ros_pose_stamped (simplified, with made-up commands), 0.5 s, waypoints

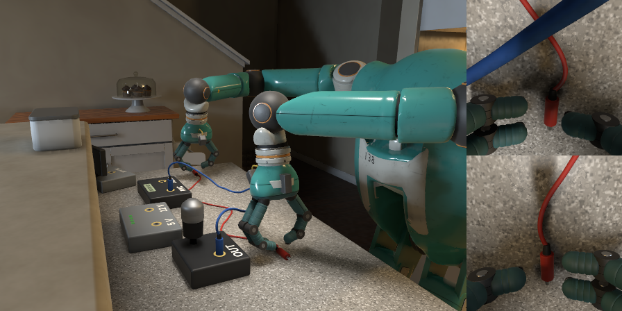R 468 -406 931, -4 -15 -99, 99 -13 -2, 27, tips 0 -23 130, 12 21 131, -12 21 131. L 535 110 930, 1 16 -99, -100 4 0, 25, tips 0 22 129, 12 -20 131, -12 -20 131. Base. Camera 902 615 1250, -47 -85 -24, -88 48 0
right_pose: {position: {x: 0.4683, y: -0.4063, z: 0.9306}, orientation: {x: 0.750, y: 0.657, z: -0.063, w: 0.044}}
right_gripper: {position: 0.0267}
right_thumb: {thumb_x: 0.0000, thumb_y: -0.0225, thumb_z: 0.1297}
right_index: {index_x: 0.0115, index_y: 0.0214, index_z: 0.1307}
right_middle: {middle_x: -0.0115, middle_y: 0.0211, middle_z: 0.1310}
left_pose: {position: {x: 0.5354, y: 0.1105, z: 0.9296}, orientation: {x: -0.691, y: 0.719, z: 0.055, w: 0.057}}
left_gripper: {position: 0.0250}
left_thumb: {thumb_x: 0.0000, thumb_y: 0.0217, thumb_z: 0.1292}
left_index: {index_x: 0.0115, index_y: -0.0204, index_z: 0.1306}
left_middle: {middle_x: -0.0115, middle_y: -0.0204, middle_z: 0.1307}
base: {forward: 0.0000, left: 0.0000, turn_left: 0.000}

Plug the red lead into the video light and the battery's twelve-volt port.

right_pose: {position: {x: 0.4716, y: -0.4065, z: 0.9187}, orientation: {x: 0.759, y: 0.647, z: -0.064, w: 0.043}}
right_thumb: {thumb_x: 0.0000, thumb_y: -0.0229, thumb_z: 0.1295}
right_index: {index_x: 0.0115, index_y: 0.0228, index_z: 0.1302}
right_middle: {middle_x: -0.0115, middle_y: 0.0210, middle_z: 0.1311}
left_pose: {position: {x: 0.5354, y: 0.1106, z: 0.9297}, orientation: {x: -0.691, y: 0.719, z: 0.055, w: 0.057}}
left_gripper: {position: 0.0253}
left_thumb: {thumb_x: 0.0000, thumb_y: 0.0219, thumb_z: 0.1293}
left_index: {index_x: 0.0115, index_y: -0.0214, index_z: 0.1305}
left_middle: {middle_x: -0.0115, middle_y: -0.0207, middle_z: 0.1308}
base: {forward: -0.0006, left: 0.0001, turn_left: 0.000}
